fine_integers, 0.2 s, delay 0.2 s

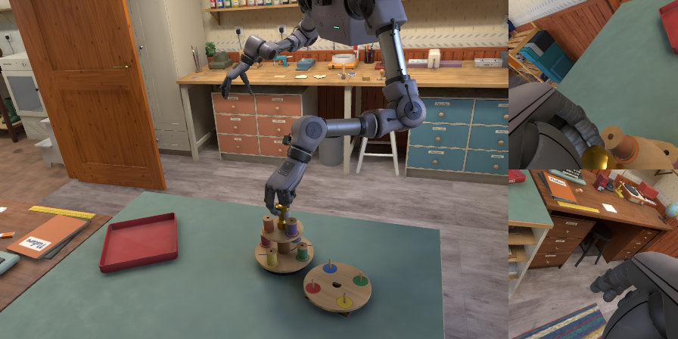R 350 -361 276, 0 0 -100, 100 0 0, 96, tips 15 -12 123, 26 105 124, 5 106 125, -16 106 122, -40 102 103. L 457 453 182, -1 -1 -100, -93 -37 1, 25, tips 15 -27 124, 22 -67 125, 5 -66 125, -12 -41 57, -27 -39 53. Base. Camera 747 1323 763, -22 -86 -45, -95 29 -9
34974,-36066,27597,22208,22207,-11,9600,1500,-1206,12306,2592,10543,12443,500,10634,12532,-1610,10619,12174,-3973,10203,10318,45671,45261,18165,25949,-17510,11,2453,1469,-2715,12387,2228,-6720,12521,500,-6616,12515,-1161,-4137,5723,-2746,-3900,5284,0,0,0

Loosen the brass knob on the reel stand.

35009,-36016,27565,22213,22214,7,9600,1499,-1202,12307,2591,10539,12445,500,10631,12533,-1610,10615,12175,-3972,10200,10320,45675,45395,18180,31021,-4857,-147,976,1691,-4471,11869,2134,-5677,12197,500,-5644,12175,-1155,-4196,5603,-2737,-3960,5137,-16,13,1
